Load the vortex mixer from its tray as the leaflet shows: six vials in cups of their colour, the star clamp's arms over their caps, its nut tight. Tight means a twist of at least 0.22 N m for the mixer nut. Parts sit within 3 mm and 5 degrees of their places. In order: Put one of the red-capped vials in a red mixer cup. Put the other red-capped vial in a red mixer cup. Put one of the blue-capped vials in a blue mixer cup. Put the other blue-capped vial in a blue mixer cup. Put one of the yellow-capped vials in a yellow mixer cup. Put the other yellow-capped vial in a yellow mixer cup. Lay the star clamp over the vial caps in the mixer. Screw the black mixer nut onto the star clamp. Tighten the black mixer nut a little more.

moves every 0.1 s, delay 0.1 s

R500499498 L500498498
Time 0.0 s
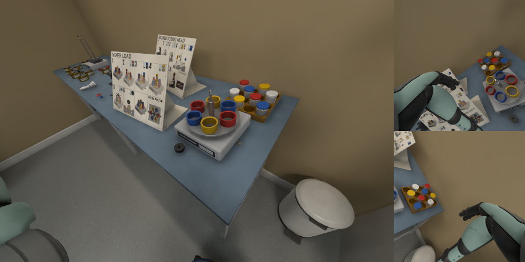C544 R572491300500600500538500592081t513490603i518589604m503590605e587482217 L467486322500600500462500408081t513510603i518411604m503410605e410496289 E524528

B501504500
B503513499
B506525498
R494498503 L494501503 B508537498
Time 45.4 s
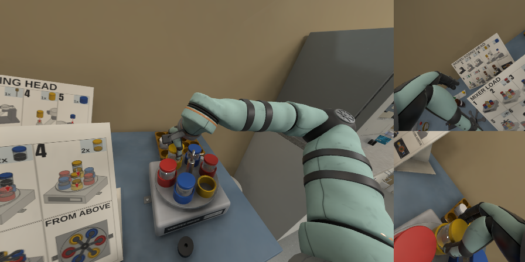C529 R495572336503600502452500588038t513510604i517561605m503561605e580522317 L402491247500600500559500420081t513510603i518411604m503410605e401502181 E462515

hold
hold
Rt500514499i500491499m500495499
R501498499t500505500i500497500m500498500
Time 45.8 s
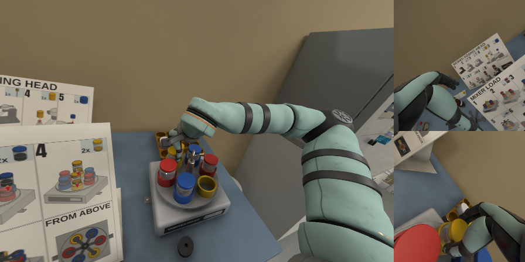C529 R494573336503600502452500588038t513510604i518561605m503561605e580523317 L402491247500600500559500420081t513510603i518411604m503410605e401502181 E462515

Rt500499500i500501500m500501500
R501496500t500499500m500501500
R501487500t500499500i500502500m500502500
R501478500500501500500t500498500i500502500m500502500
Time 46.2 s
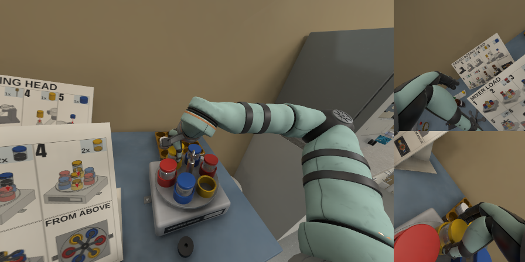C529 R495570336503600502452500588043t513508605i518563606m503563605e580522317 L402491247500600500559500420081t513510603i518411604m503410605e401502180 E462515

R501475501500507500500t500495500i500507500m500507500
R500476502500513500500t500490500i500513500m500513500
R500478505501516500500t500492500i500512500m500512500
R501480508501518500500t500497500
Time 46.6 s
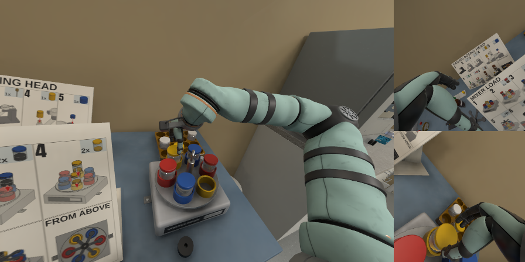C529 R495561338503600501467500594063t513499605i518575606m503575606e577518317 L402491247500600500560500420081t513510603i518411604m503410605e401502181 E462515

R502483513501519500500t500502500
R502488516501519500500
R502496519501518500500
R502502520501518500500
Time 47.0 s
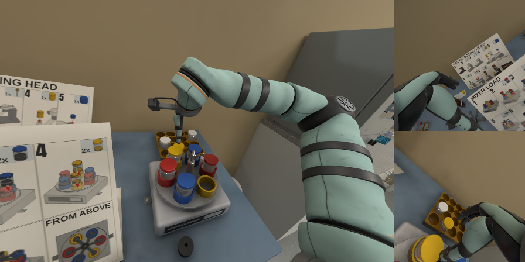C529 R495556345503600501495499600064t513501605i518577606m503577606e571515317 L402491247500600500560500420081t513510603i518411604m503410605e401502181 E462515

R502507519501519500500
R502509518501519501500
R502511517501518501500
R503512516501518501500
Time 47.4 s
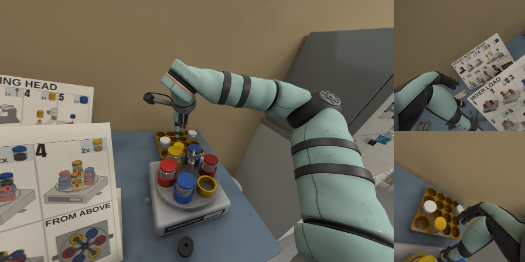C529 R496561353502600500524499597064t513501605i518577606m503577605e564515319 L402491247500600500560500420081t513510603i518411604m503410605e402502180 E462515

R503513515500519501500
R502513516500519500500
R502514515501518500500
R502515514501518501500
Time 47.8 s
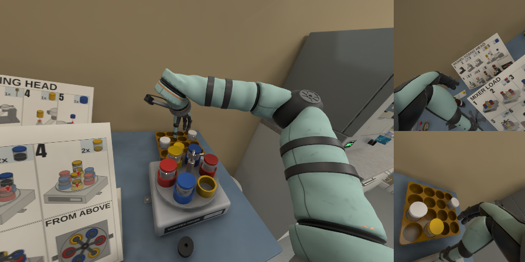C529 R497566360502600499547500588064t513501605i518577606m503577605e557517321 L402491247500600500560500420081t513510603i518411604m503410605e401502180 E462515

R502515513501518501500
R502516512501518501500
R502517510501519501500
R501518508500518501500
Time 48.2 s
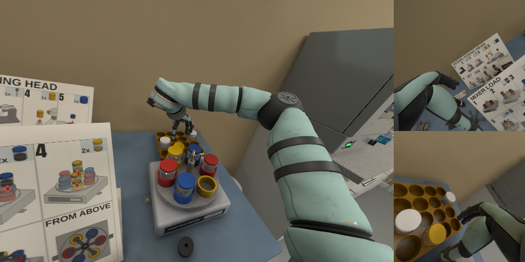C529 R497574366500600500570500571064t513501605i518577606m503577605e550521323 L402491247500600500559500420081t513510603i518411604m503410605e402502180 E462515

R501518506500511500500
R501516503501504500500
R501509501
hold
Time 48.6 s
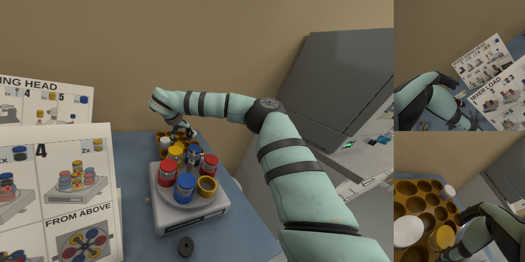C529 R497582368500600500580500560064t513501605i518577606m503577605e547525324 L402491247500600500559500420081t513510603i518411604m503410605e402502180 E462515

R501498499500500500500
hold
R501499499t500502500i500499500m500497500
R501504499t500504500i500497500m500495500
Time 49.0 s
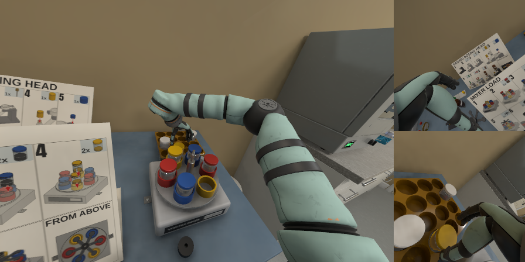C529 R497582368500600500580500560063t513501605i518577606m503577606e547525325 L402491247500600500559500420081t513510603i518411604m503410605e402502180 E462515

R501510499
R500515499t500504500i500497500m500495500
R500517500t500504500i500497500m500495500
R501514500t500504500i500497500m500495500
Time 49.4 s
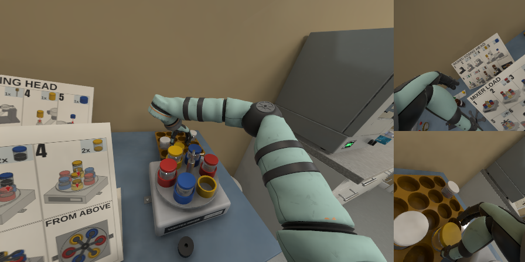C529 R497588368500600500580500560055t513505605i518574606m503571606e546529326 L402491247500600500559500420081t513510603i518411604m503410605e402502180 E462515

R501510499t500504500i500496500m500495500
Rt500504500m500495500
R501500499500501501500t500504500i500496500m500494500
Rt500504500i500496500m500494500
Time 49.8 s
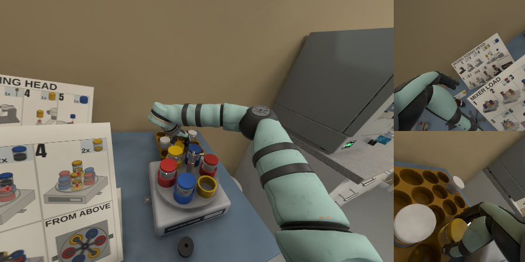C529 R497592368500600500580500560045t513510605i518570606m503565606e546530326 L402491247500600500559500420081t513510603i518411604m503410605e402502180 E462515

R500499499500500500500t500499500i500496500m500499500
Ri500495500
R501498499i500495500
R501491499i500494500
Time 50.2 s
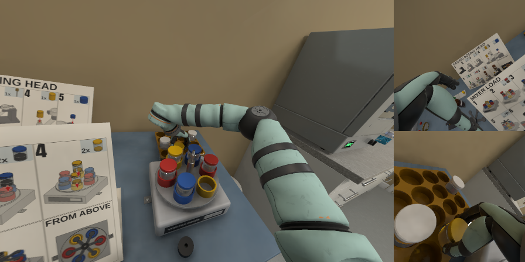C529 R497592368500600500580500560042t513509605i518564606m503564606e546530326 L402491247500600500559500420081t513510603i518411604m503410605e402502180 E462515

R501484499t500502500i500498500m500499500
R501481499t500509499i500496499m500497499
R501478499t501516498i500492498m500495498
R502470498500502500500t501518497i500490497m500494498
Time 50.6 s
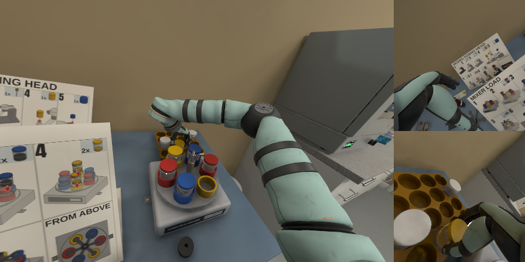C529 R497586368500600500580500560040t513510605i518562606m503562605e546526325 L402491247500600500559500420081t513510603i518411604m503410605e402502180 E462515

R503460497500505500500t501514498i499491498m500495499
R506453495500509500500t501511499i499493499m500496500
R510450492500513500500t501512499i499492499m500496499
R517451486500514499500t501513498i500491498
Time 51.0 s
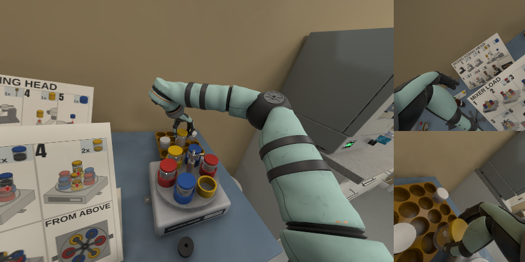C529 R499568367499600500586501552039t513511604i518562605m503562605e546516320 L402491247500600500559500420081t513510603i518411604m503410605e402502180 E462515

R524457480500514499500t500515498i500490498m501495498
R533470474500514500500t500516498i500489498
R538482468500514500500
R537489462499514499500i499490498
